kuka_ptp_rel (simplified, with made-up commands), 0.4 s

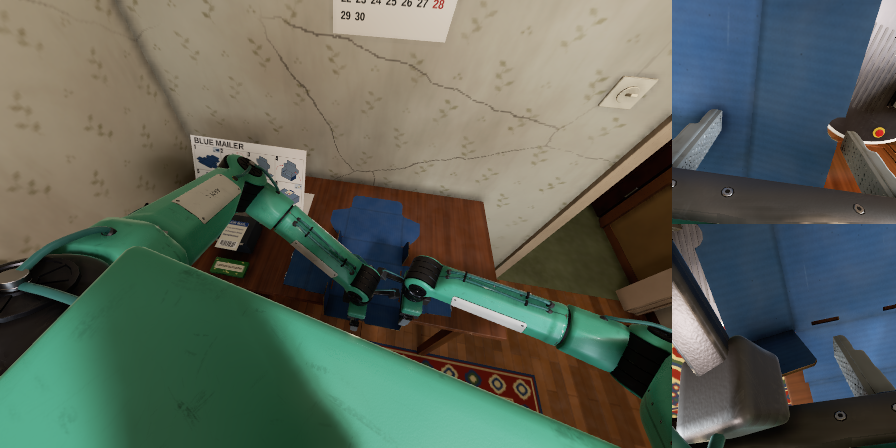R joints 51 28 -95 102 50 -76 -17, 411 -64 71, -1 0 -100, 99 14 -1, 87. L joints 62 20 -121 99 51 -59 17, 370 62 14, 1 -1 -100, -99 -15 -1, 109. Torso joints 827. Base. Head 22 55. Camera 108 34 830, 54 21 -82, 37 -93 1

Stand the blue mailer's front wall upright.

R: PTP_REL {A1 3.22, A2 -1.85, A3 1.26, A4 -4.81, A5 4.36, A6 0.20, A7 -3.97}
R: GRIP(85.8)
L: PTP_REL {A1 -0.09, A2 -0.05, A3 -0.02, A4 -0.05, A5 -0.10, A6 0.02, A7 0.06}
L: GRIP(110.0)
SET_base({forward 0.4, left -0.2, turn_left -0.02})
